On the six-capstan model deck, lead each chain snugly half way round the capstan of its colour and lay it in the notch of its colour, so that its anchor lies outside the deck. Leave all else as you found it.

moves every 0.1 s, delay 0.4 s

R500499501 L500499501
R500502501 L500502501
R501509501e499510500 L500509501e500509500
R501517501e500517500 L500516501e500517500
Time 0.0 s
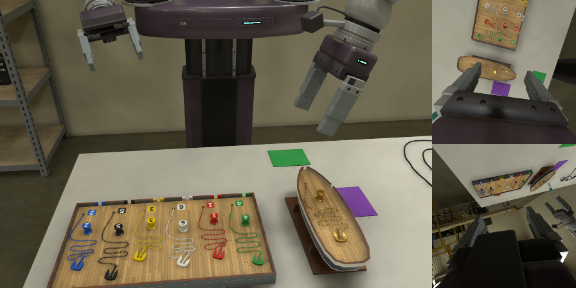C531 R447567442534557425594486533094e423465485 L539575388464593490486505599094e557470440

R500519501e501520501 L501519501e500521501
R500516501e502516501 L501515501e500517501
Re502509501 L500508501e500510501
L500502501
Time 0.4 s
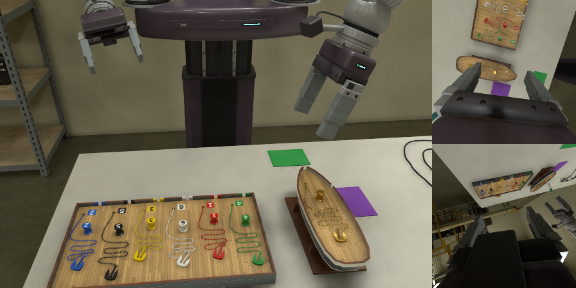C531 R447570442534557425594486533094e422467484 L539578388464593490486505599094e557471439

hold
hold
R500500501
R500500501500500500496 L501499501
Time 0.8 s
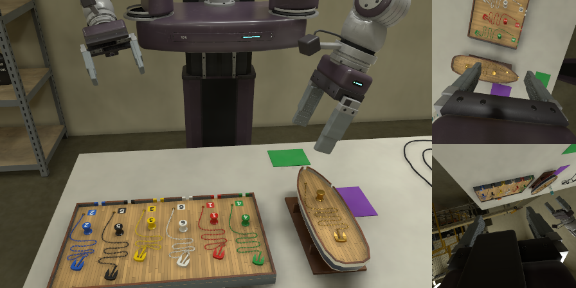C531 R447575442534557425594486532094e423474485 L539583388464593490486505599094e557478440

R501501497499497503500 L507499501500498500500
R501502491499492508489 L516499501500496500500
R501503482498486514500 L530500500500493500500
R502504475497480520489 L542500500500490500500
R503505470497476523500e520495476 L549500502500488500500
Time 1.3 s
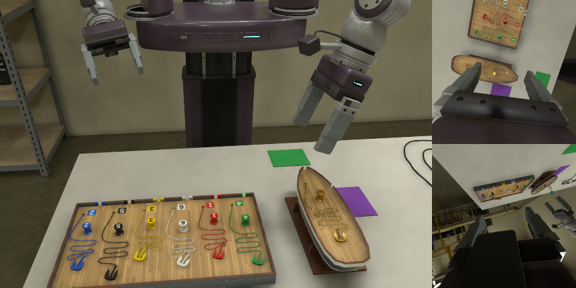C531 R447575442534557425594487533090e423474484 L539583388464593490485505599094e557478440

R502506468497475525488e518496476 L549499504500487500500
R501506467496475525500e517498479 L540499504500489500500
R500507468496474525489 L528499504500492499500
R499506468496474526500 L515499503500496499500
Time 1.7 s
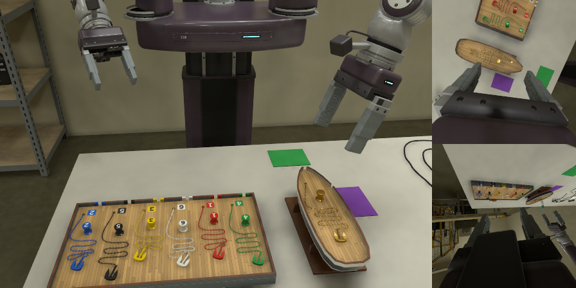C531 R447578433537563432584508554067e429473478 L553583388465593486474504596094e563478441

R499506468496474526489
R499506467497475526500
R499506467497475526500
R498506467496474526500
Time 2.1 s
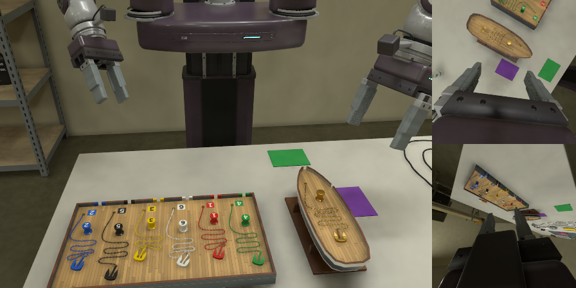C531 R448581421537572442556533576044e436472469 L567583389467592482462504592094e571478443

R498506467496474525500
R498506467496475525500 L500499502
R498505467496475526500
R497505467497475526500
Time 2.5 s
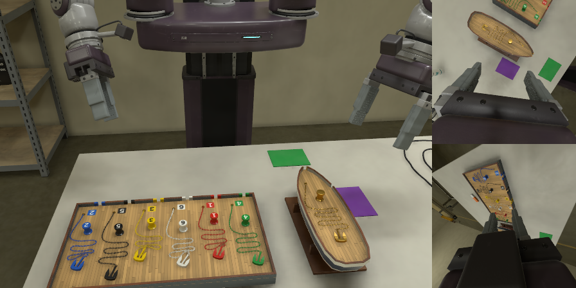C531 R447584405527583451502550587033e442473462 L568583389467593481461505592094e572478444

R497505466497474526500
R497505465496474526500
R497505465496474526500
R497505466496475526500
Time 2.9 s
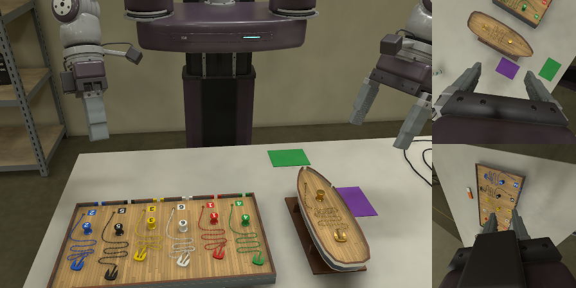C531 R447587391513588455453546575033e446477455 L568583389467593481461505592094e572478444

R497507466496475526500
R498513465496479521500
R499520464497485515500
R499529466498492509500
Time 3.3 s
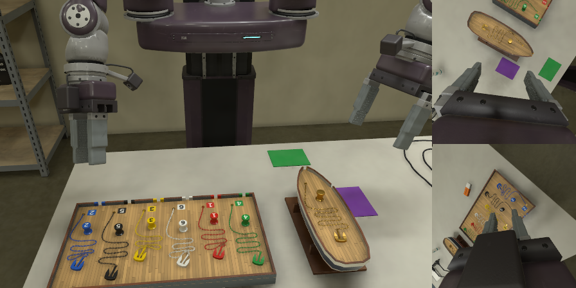C531 R446590376499588453416524548033e450482445 L568583389467593481461505592094e572478444

R499536468
R499533475
R499524482
R499511491
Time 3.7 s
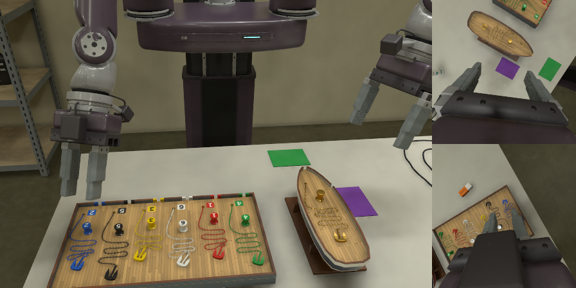C531 R445597361489585448403501523033e454492436 L569583389467593481461505592094e572478444

R499503497
hold
hold
hold
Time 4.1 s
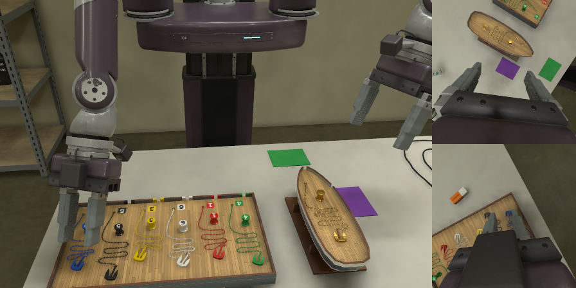C531 R445609352488584448402500522033e454505425 L568583389467593481461505592094e572478444

hold
hold
hold
R499499503 L499498502
hold
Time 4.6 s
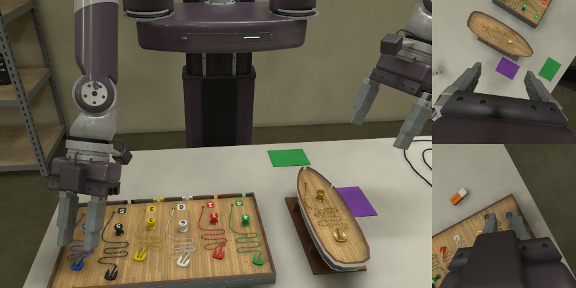C531 R445610351488584447402500522033e454507425 L569583389467593481461505592094e572478444

hold
hold
R497505500
R494511498500501500500
R493516498
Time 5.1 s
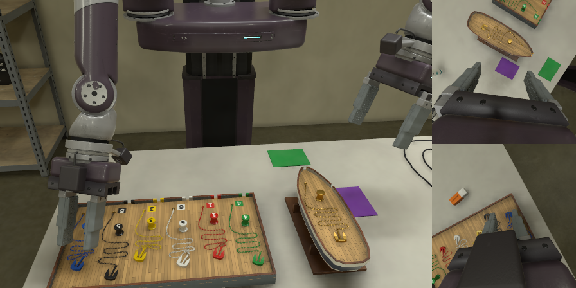C531 R445610351488584447402500522033e454507425 L568583389467593481461505592094e572478444

R493516497501501500500
R495514498
R498511500
R499506501
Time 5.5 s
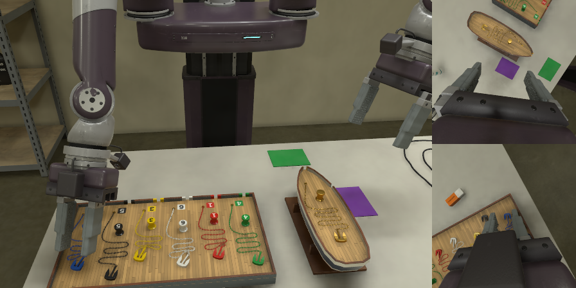C531 R443614351488584447403500523033e453509424 L568583389467593481461505592094e572478444

R500502501
hold
R500500502
R500500502500500500478
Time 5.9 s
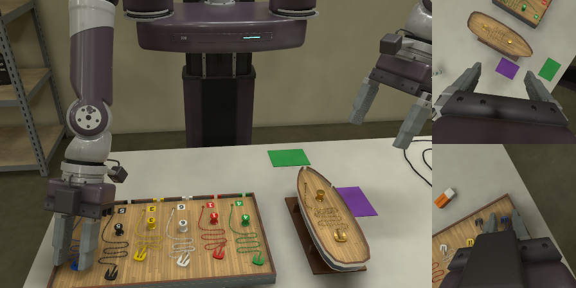C531 R442620349487585449403500523033e452515422 L568583389467593481461505592094e572478444

hold
hold
hold
R500498502
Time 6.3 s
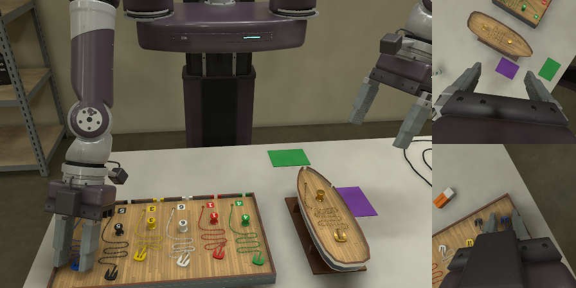C531 R442620349487585448403500523033e452516422 L568583389467593481461505592094e572478444

R501493504
R503488506
R504484506
R504485507
R502490505
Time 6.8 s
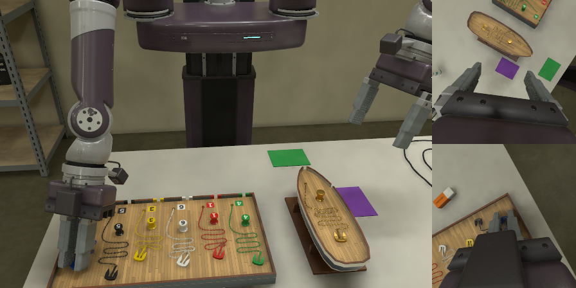C531 R442620349487585448403500523017e452516422 L568583389467593481461505592094e572478444

hold
hold
hold
hold
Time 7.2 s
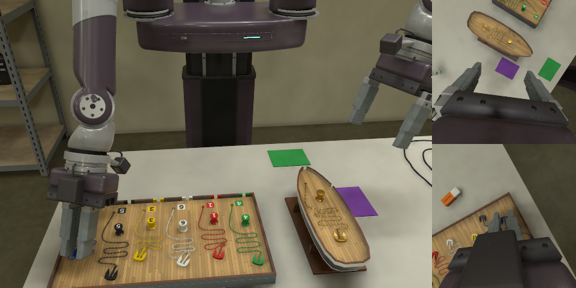C531 R443614351487585448403500523017e453510424 L568583389467593481461505592094e572478444

hold
R500499512
R500499523499501500500
R498499537500504499500e501500531 Le500501498
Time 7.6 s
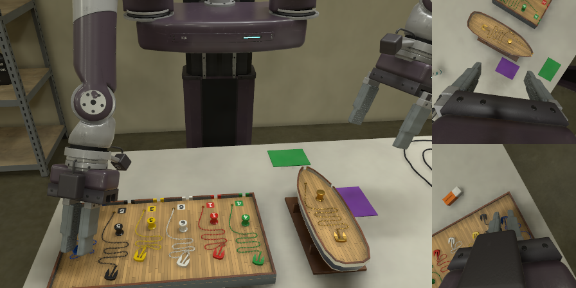C531 R443614352487585448403500523017e453509424 L568583389467593481461505592094e572478444

R495501546501507499500
R491503551502512499500
R487504552503517499500
R486506552503519499500
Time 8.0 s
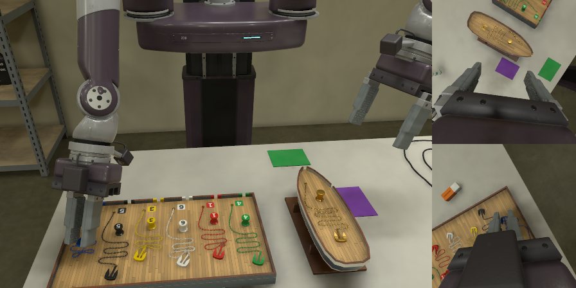C531 R444614355487584448403500524017e453509428 L568583389467593482461504592094e572478444

R487507552503520499500
R490508551503520499500
R491509551503520499500
R492510551503520499500e503497508
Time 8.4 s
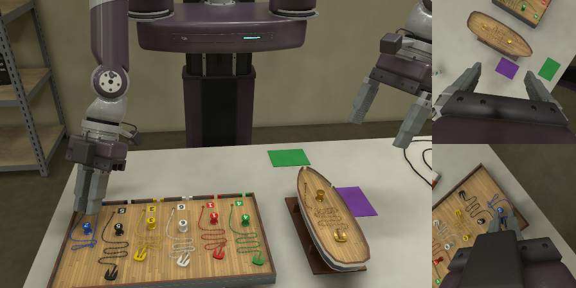C531 R441614375480585452408501539017e454507442 L568583389467593481461504592094e572478444

R493510549502519499500e503495501 Le501499499
R494509544502518499500e502496497 Le500500500
R495507538502516498500e501498498 Le500501501
R496505531502511499500e500498499 Le500501501
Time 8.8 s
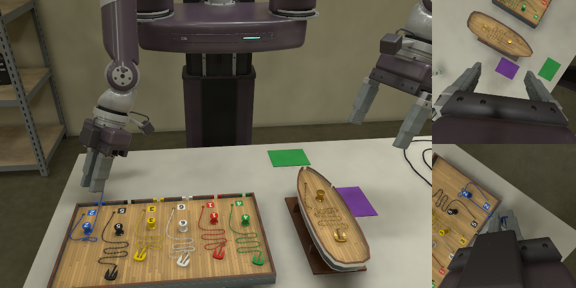C531 R436618398469588463425501566017e455505449 L568583389467593481461504592094e572478444

R497504524501506500500e500500501
R498503520e500500500 Le500501501
R499502518e499501501
R499502512e499501501
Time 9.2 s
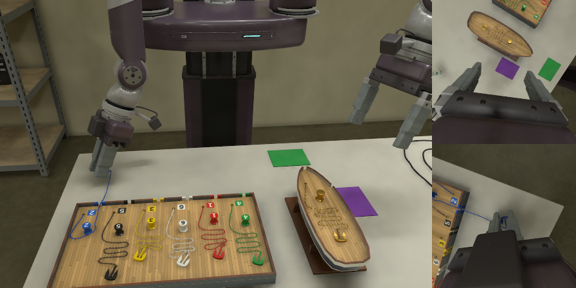C531 R434621414463589472441500580017e456503450 L568583389467593481461505592094e572478444

Re499501500
hold
hold
hold
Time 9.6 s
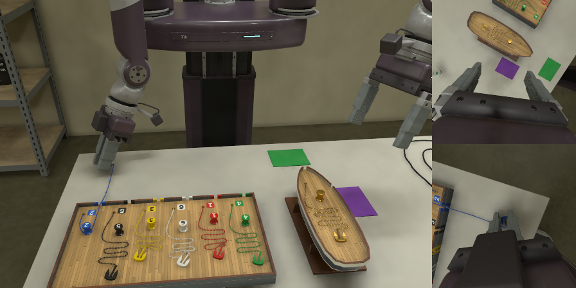C531 R433623423462589475445500583017e456503451 L568583389467593481461505592094e572478444

R500501501
R500503501e500504496
R500503501e499503493 Le500500500
R499502500500500500510e499501495
R499501501500500500509e499501497
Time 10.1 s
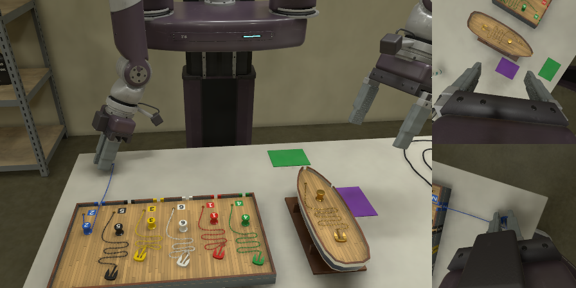C531 R433623423462589475445500583017e456503451 L568583389467593481461505592094e572478444

Re499501499
hold
hold
hold
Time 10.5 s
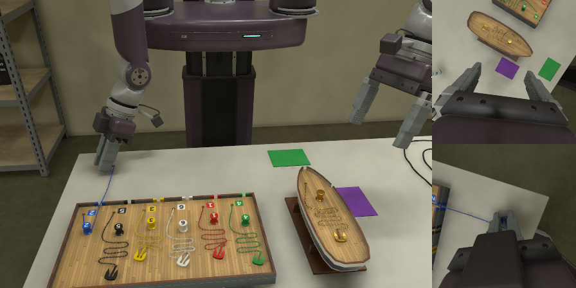C531 R433624423462589475445500583017e456504449 L568583389467593481461505592094e572478444

R500490499
R501481494499499500500
R505481481499493500500
R509486469498486501503
R512488459498482502500
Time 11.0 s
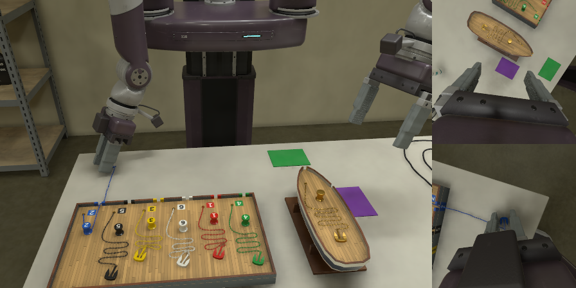C531 R433624423462589475445500584026e456504449 L568583389467593481461505592094e572478444

R514488454498481502500
R514489453497481501500
R514489454497480501500
R514489454497480501500
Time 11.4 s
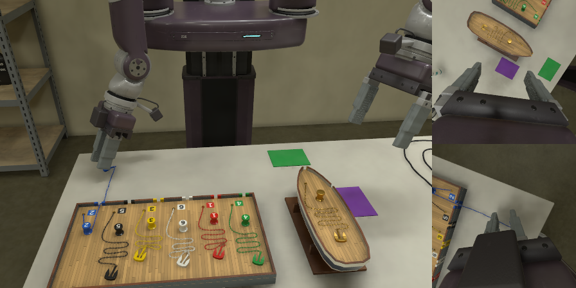C531 R435618418464589472439500580026e456499449 L568583389467593481461505592094e572478444

R515489455497481501503
R515491456497482501500
R515494455497483501500
R516497451498487501500
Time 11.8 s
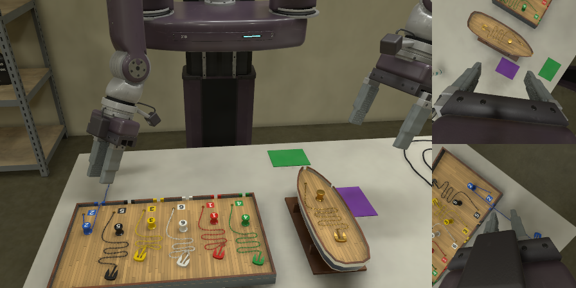C531 R441613396472587459418501557029e457498444 L568583389467593481461505592094e572478444

R517500448499491500500
R518503447499493500500
R518504448498494500500
R515504459498495500500
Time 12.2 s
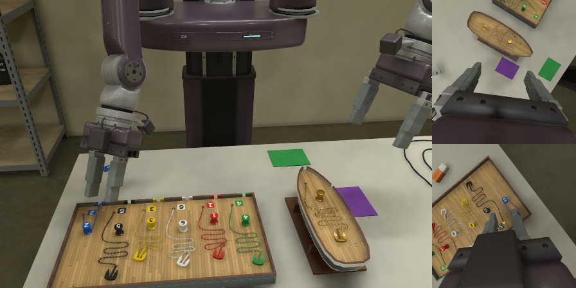C531 R447610377482585450406500534032e457500439 L568583389467593481461505592094e572478444

R510502471
R505500485499498500500
hold
hold
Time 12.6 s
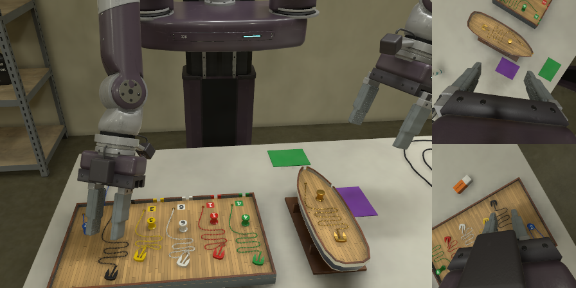C531 R454612355487584448403500523032e460506425 L568583389467593481461505592094e572478444

hold
hold
R499506496499498500500
R499512492498497500500
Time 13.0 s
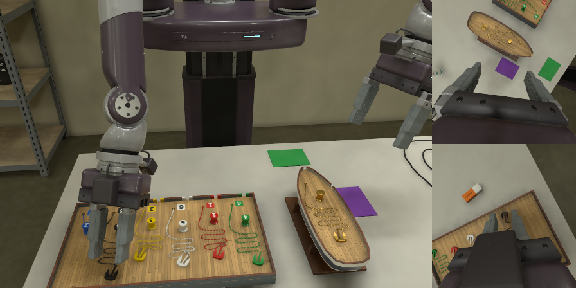C531 R457613347489584447402499520032e461509420 L568583389467593481461505592094e572478444

R498515494
R499513497499499500500
R500508500
R500503501
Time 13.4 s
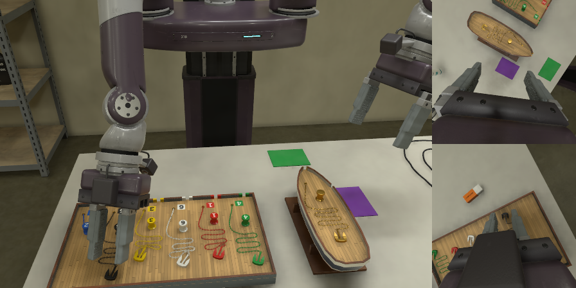C531 R457613347489583446402500520032e461510420 L568583389467593481461505592094e572478444

hold
hold
R499500502500500500479
hold
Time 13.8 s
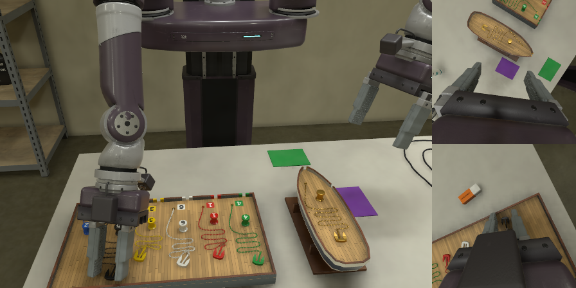C531 R457619344490583445401500517032e461517419 L568583389467593481461505592094e572478444

hold
hold
R500498502
R502493504
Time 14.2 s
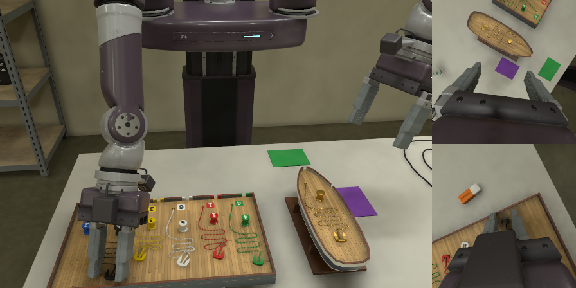C531 R457620344490583444401500517031e461517419 L568583389467593481461505592094e572478444

R503487505
R504484507
R503486507
R501491506
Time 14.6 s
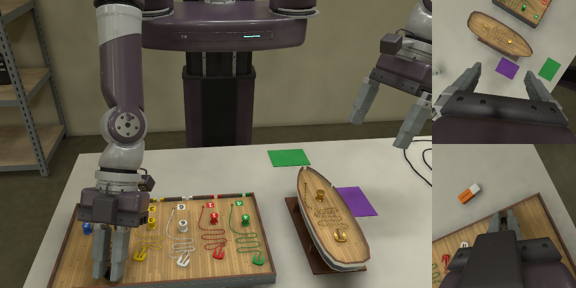C531 R457620344490583445401500517017e461517419 L568583389467593481461505592094e572478444

R500496503
hold
hold
hold
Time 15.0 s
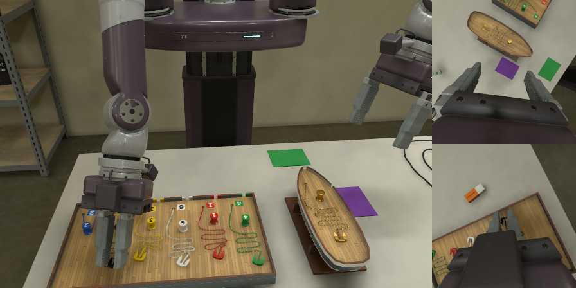C531 R459614346490583444401500517017e462512421 L568583389467593481461504592094e572478444

hold
R499499511
R499499523500501500500
R499499537500502499500
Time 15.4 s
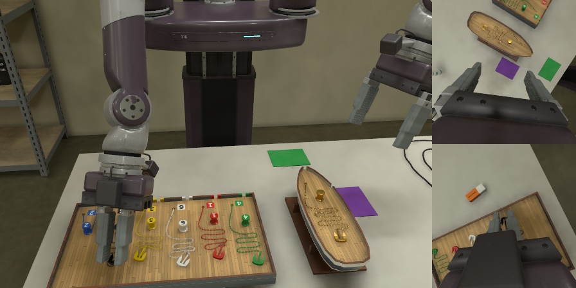C531 R459614346490583445401500517017e462511421 L568583389467593481461504592094e572478444

R497500547501504499500e501493530 Le500501499
R494502548502509499500e503492525
R491503544503515499500e505489512 Le500501499
R489503541503518499500
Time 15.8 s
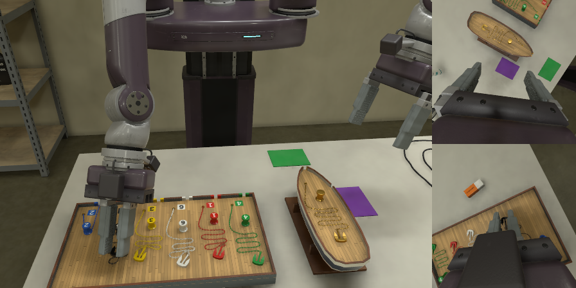C531 R459613350490582444401500517017e462510424 L568583389467593481461504592094e572478444

R488504542504519500500
R488505543504519499500
R489506545503519499500
R490508547503519499500
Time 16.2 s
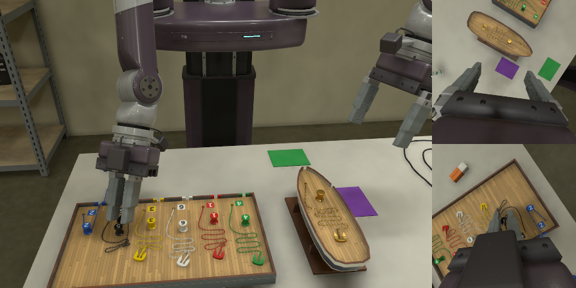C531 R456614370483584448405501532017e463506434 L568583389467593481461504592094e572478444

R491509547503519499500
R492509545503519498500
R493509544503519498500
R494508540502518498500
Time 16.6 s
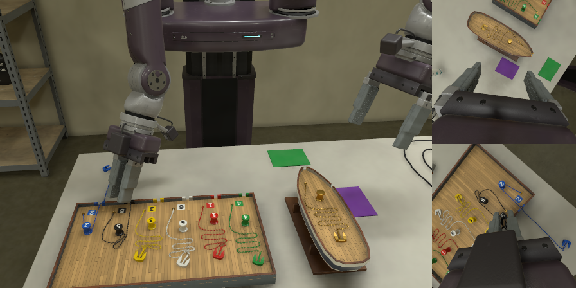C531 R452616388472586458417500556017e465502437 L568583389467593481461504592094e572478444

R496507535502515498500
R496506528501510498500
R497504522501505499500
R498503519
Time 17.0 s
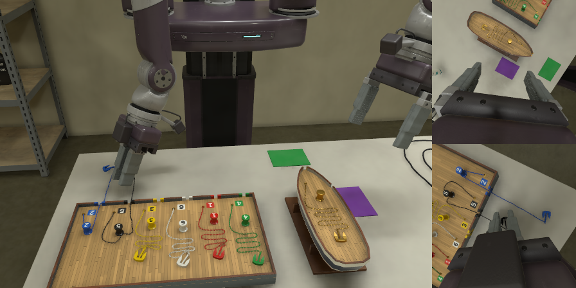C531 R449619404465588468433500574017e467501440 L568583389467593481461504592094e572478444

R499502517
R499501511
hold
hold
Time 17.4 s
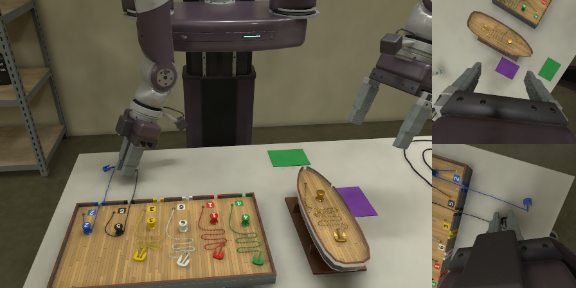C531 R448622416462589475445500584017e468502442 L568583389467593481461504592094e572478444

hold
hold
R500501501
R500503501
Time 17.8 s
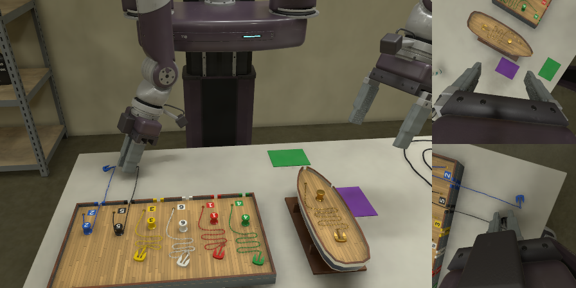C531 R448622420462589475445500584017e468502444 L568583389467593481461505592094e572478444

R499503501
R499502501500500500510
R499501501500500500509
hold
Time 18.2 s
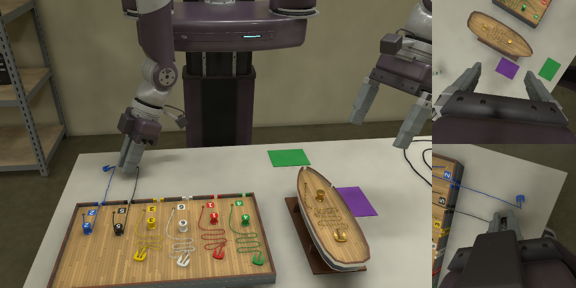C531 R448623420462589476445500584017e468502444 L568583389467593481461505592094e572478444

R499500500
hold
hold
hold
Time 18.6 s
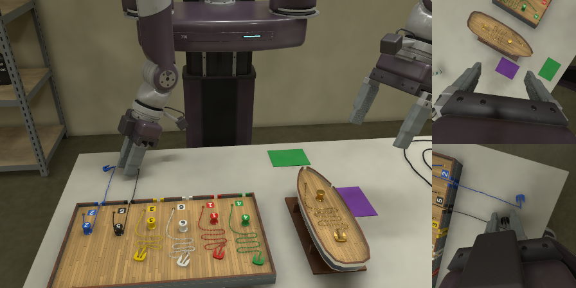C531 R448624420462589476445500584026e468504444 L568583389467593481461505592094e572478444

R500491500e499494507
R501483497499499500500e499485507 Le500502500
R503481487499494500500
R506485476500489501503
R509488466500485501500
R510489461499483500500
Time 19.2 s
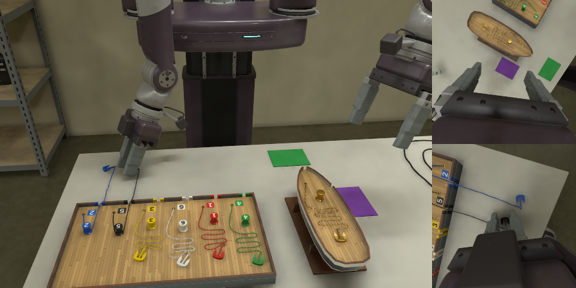C531 R448624420462589476445499584026e468503445 L568583389467593481461505592094e572478444

R510489460499482500500
R511489460499482500500
R511490461499482501500
R511491462499482501503
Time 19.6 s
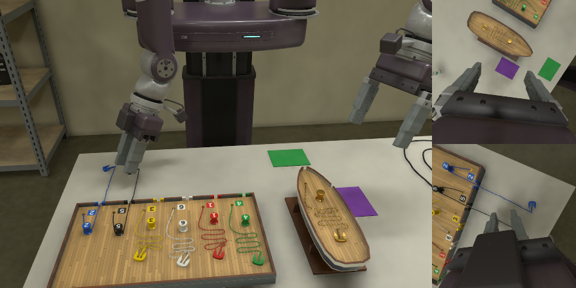C531 R450616410465589470434500575029e467498444 L568583389467593481461505592094e572478444

R511492462499483500500
R512494462499484500500
R513497459499488500500
R514500454499492500500
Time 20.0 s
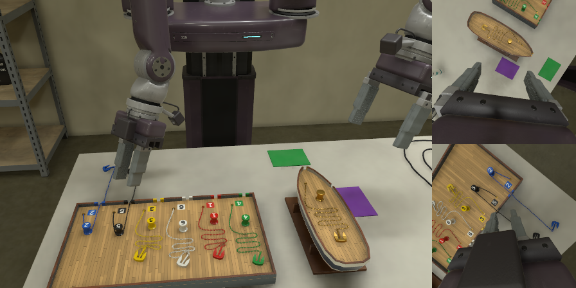C531 R455612393474589461417500556029e466496439 L568583389467593481461505592094e572478444

R515503453500494499500
R515505455499494499500
R512504464499495499500
R508502476499497500500
